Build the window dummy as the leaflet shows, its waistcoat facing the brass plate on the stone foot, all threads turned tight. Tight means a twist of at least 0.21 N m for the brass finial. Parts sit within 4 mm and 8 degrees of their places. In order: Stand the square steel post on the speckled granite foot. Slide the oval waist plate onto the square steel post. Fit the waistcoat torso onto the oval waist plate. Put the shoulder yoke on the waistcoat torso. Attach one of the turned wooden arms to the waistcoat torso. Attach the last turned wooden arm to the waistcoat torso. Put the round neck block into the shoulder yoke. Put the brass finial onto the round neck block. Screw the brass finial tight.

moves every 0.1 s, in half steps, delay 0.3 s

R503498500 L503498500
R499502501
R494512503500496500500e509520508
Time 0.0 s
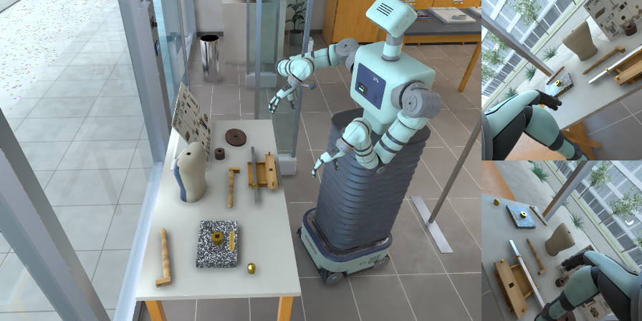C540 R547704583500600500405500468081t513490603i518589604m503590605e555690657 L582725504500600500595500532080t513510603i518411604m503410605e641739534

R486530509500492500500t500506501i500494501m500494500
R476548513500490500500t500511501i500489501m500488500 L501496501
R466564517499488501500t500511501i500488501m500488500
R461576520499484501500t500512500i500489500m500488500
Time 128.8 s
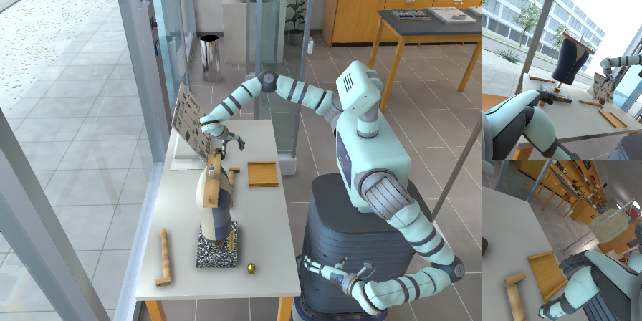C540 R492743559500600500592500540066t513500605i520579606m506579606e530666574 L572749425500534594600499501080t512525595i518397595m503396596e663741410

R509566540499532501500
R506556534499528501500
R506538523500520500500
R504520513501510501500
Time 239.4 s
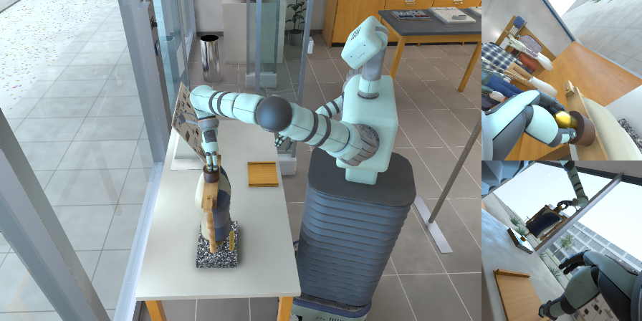C540 R550757584448577463438436456064t513501605i520578605m505578605e649706629 L479682464500600500481500598019t513477604i520445606m505446605e525619439

L501496499503604500500
L501496499501602499500
L501496499500602500500
L501496499501602499500
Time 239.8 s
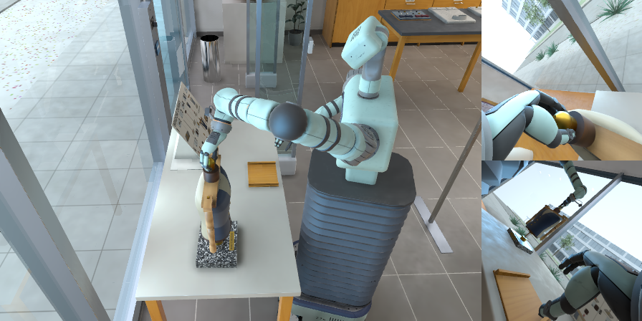C540 R550757584448577463438436456064t513501605i520578605m505578605e649706629 L478682464500600500565500576019t512477604i520445606m505446605e534617422

L503496497501602499500
L504496499503604500500
L504496499503604500500
L500494497503578500500
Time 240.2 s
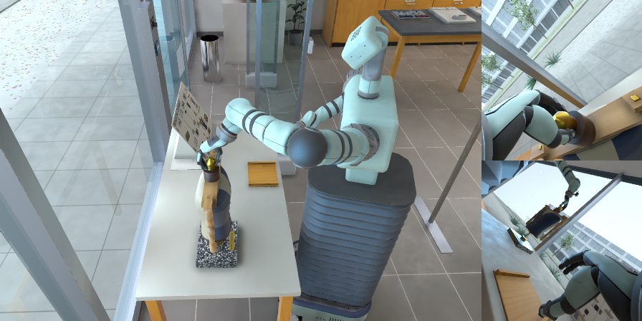C540 R550757584448577463438436456064t513501605i520578605m505578605e649706629 L479682464500600499598500518019t512477604i520445606m505446605e541623409

L499494499503536500500
hold
hold
hold
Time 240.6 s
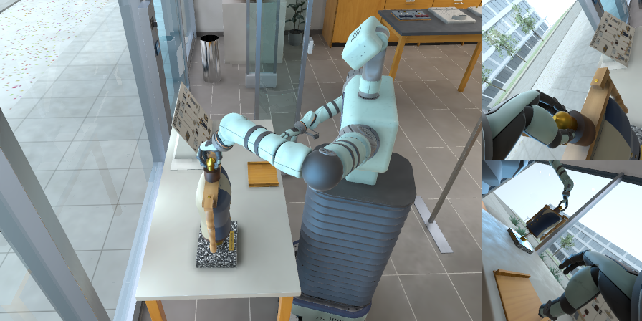C540 R550757583448577463437436455064t513501605i520578605m505578605e649706629 L479682464499600500589501455019t512477604i520445606m505446605e549630399

Lt501491498i499505498m500504498
Lt501500500i500501500m500501500
Lt500501500i500499500m500499500
Lt500501500i500498500m500498500
Lt500501500i500498500m500497500
Lt500502500i500497500m500497500
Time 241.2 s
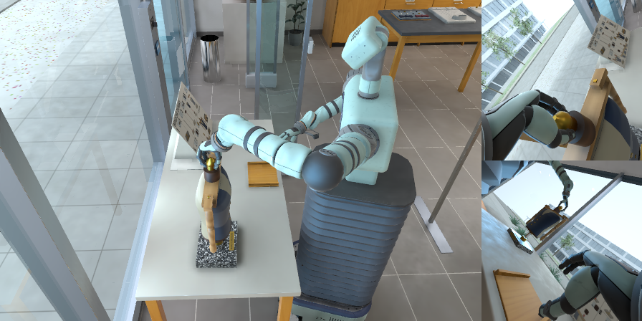C540 R550756584448577463438436456064t513501605i520578605m505578605e649706629 L479682464499600500589501454020t512478604i520444606m505446605e549630399

Lt500507500i500493500m500492500
hold
Lt500504500
Li500499500m501498500
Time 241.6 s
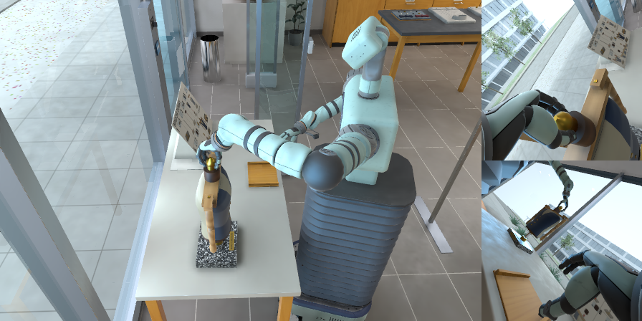C540 R550757584448577463438436456064t513501605i520578605m505578605e649706629 L479681464500600500589501454025t512480604i520442606m505443606e549630399

Lt501500500
hold
hold
L503500500
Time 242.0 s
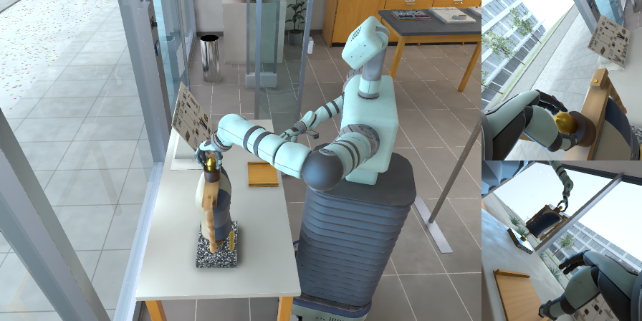C540 R550757584448577463437436456064t513501605i520578605m505578605e649706629 L479681464500600500589500454036t512485604i520436606m505436606e549630399

L503500500500478500500
L503498497499436499500
L503496500499406499500e471468536
L501496501499396501500
L501496501499394501500
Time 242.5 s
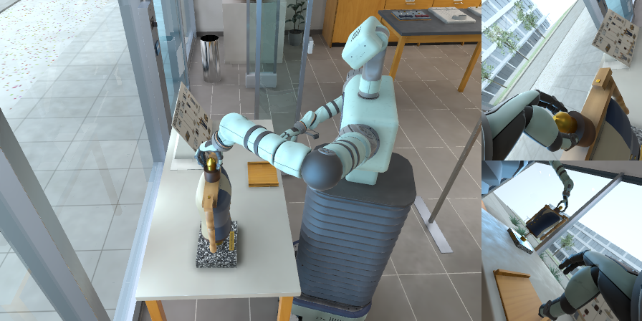C540 R550757584448577463437436456064t513501605i520578605m505578605e649706629 L479682464500600500594500467036t513485604i520436606m506436606e549630399

L500498500499394501500
L501498499499394501500
L503496497499394501500
L503496497499394499500
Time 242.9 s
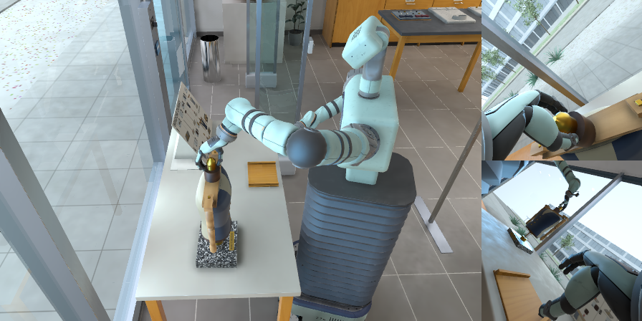C540 R550757584448577463438436456064t513501605i520578605m505578605e649706629 L479682464500600501591499542036t513485604i520436606m506436606e541623410

L504498499499396499500
L504498499499396499500
L504498499500396500500
L503498497499398501500
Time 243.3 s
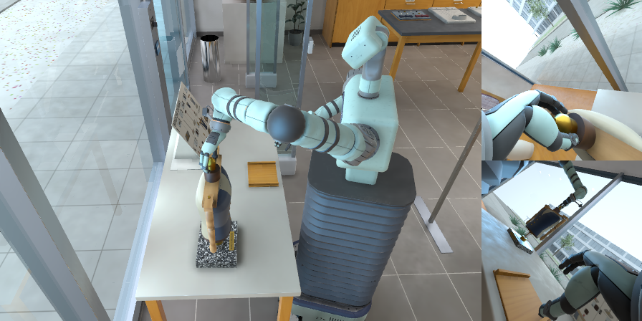C540 R550757584448577463437436456064t513501605i520578605m505578605e649706629 L478682464500600501533499594036t513485604i520436606m506436606e531618426

L503498497499398499500
L501498499500398500500
L501498499500398500500
L504498499500396500500
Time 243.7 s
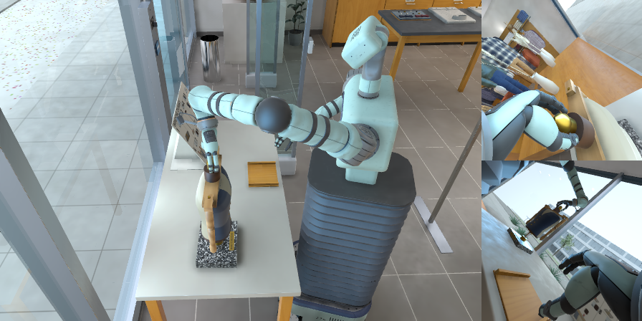C540 R550757584448577463437436456064t513501605i520578605m505578605e649706629 L479682464500600500456500590036t513485604i520436606m506436606e524620439

L504498499500398500500
L503498497500398500500
L503498497500398500500
L504498496500396500500
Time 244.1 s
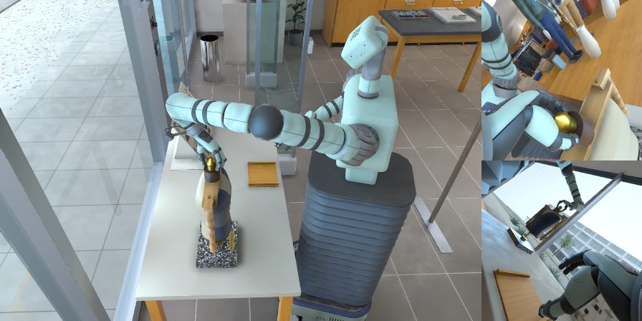C540 R550757584448577463437436456064t513501605i520578605m505578605e649706629 L479682464500600500405500532036t513485604i520436606m506436606e520627441

L504498496501396501500
L503498497501396501500
L503496500501396501500
L503496503500396503500
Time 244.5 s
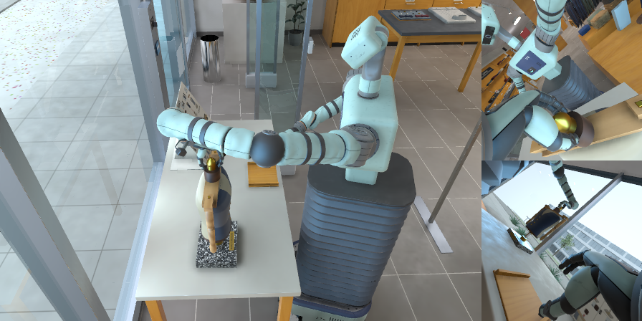C540 R550757584448577463438436456064t513501605i520578605m505578605e649706629 L479682464500600499411500455036t513485604i520436606m506436606e520637427

L503496503500396503500
L501496501501396501500
L501498501501396501500
L503498503500396503500
